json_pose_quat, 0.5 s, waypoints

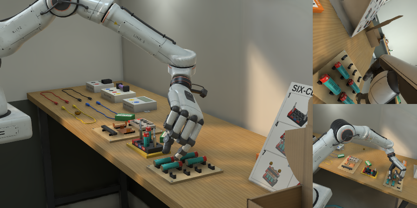R 464 -519 69, -51 5 -86, -9 -100 0, 25, tips 21 34 177, 22 99 178, 9 62 105, -14 57 94, -30 55 84. Camera -331 -1728 567, 51 83 -24, 85 -53 -3
{"arm": {"position": [0.464, -0.519, 0.069], "rotation": [0.011, -0.963, 0.044, 0.266], "gripper": 0.025, "thumb": [0.021, 0.034, 0.177], "index": [0.022, 0.099, 0.178], "middle": [0.009, 0.062, 0.105], "ring": [-0.014, 0.057, 0.094], "little": [-0.030, 0.055, 0.084]}}

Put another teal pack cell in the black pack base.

{"arm": {"position": [0.463, -0.521, 0.060], "rotation": [0.011, -0.963, 0.042, 0.268], "gripper": 0.024, "thumb": [0.021, 0.036, 0.177], "index": [0.022, 0.097, 0.178], "middle": [0.009, 0.061, 0.105], "ring": [-0.014, 0.058, 0.093], "little": [-0.031, 0.056, 0.084]}}
